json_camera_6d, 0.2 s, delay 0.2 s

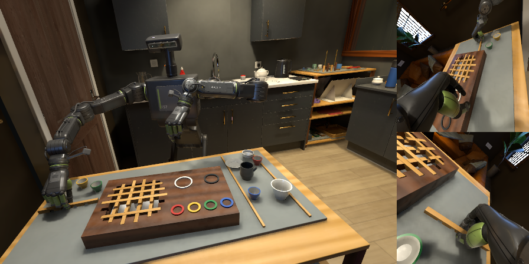R -493 276 744, 7 92 39, 19 37 -91, 1, tips 15 34 125, 16 58 126, 6 43 74, -10 40 65, -21 39 59. L -96 26 840, 8 92 38, 60 -35 72, 7, tips 15 -31 124, 16 -62 126, 6 -43 74, -10 -40 66, -21 -39 60. Base. Camera 536, -7 -92 -39
{"right": {"position": [-0.493, 0.276, 0.744], "rotation": [0.978, -0.144, 0.151, 0.195, 0.370, -0.908], "gripper": 0.001, "thumb": [0.015, 0.034, 0.125], "index": [0.016, 0.058, 0.126], "middle": [0.006, 0.043, 0.074], "ring": [-0.010, 0.040, 0.065], "little": [-0.021, 0.039, 0.059]}, "left": {"position": [-0.096, 0.026, 0.840], "rotation": [-0.795, -0.178, 0.580, 0.602, -0.349, 0.718], "gripper": 0.007, "thumb": [0.015, -0.031, 0.124], "index": [0.016, -0.062, 0.126], "middle": [0.006, -0.043, 0.074], "ring": [-0.010, -0.040, 0.066], "little": [-0.021, -0.039, 0.060]}, "base": [0.000, 0.000, 0.000]}

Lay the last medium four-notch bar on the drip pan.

{"right": {"position": [-0.494, 0.269, 0.741], "rotation": [0.978, -0.144, 0.151, 0.195, 0.370, -0.908], "gripper": 0.000, "thumb": [0.015, 0.043, 0.122], "index": [0.017, 0.049, 0.123], "middle": [0.006, 0.044, 0.069], "ring": [-0.010, 0.040, 0.061], "little": [-0.021, 0.040, 0.055]}, "left": {"position": [-0.096, 0.026, 0.840], "rotation": [-0.795, -0.178, 0.580, 0.602, -0.350, 0.718], "gripper": 0.007, "thumb": [0.015, -0.031, 0.124], "index": [0.015, -0.062, 0.125], "middle": [0.006, -0.043, 0.074], "ring": [-0.010, -0.040, 0.065], "little": [-0.021, -0.039, 0.060]}, "base": [0.000, 0.000, 0.000]}
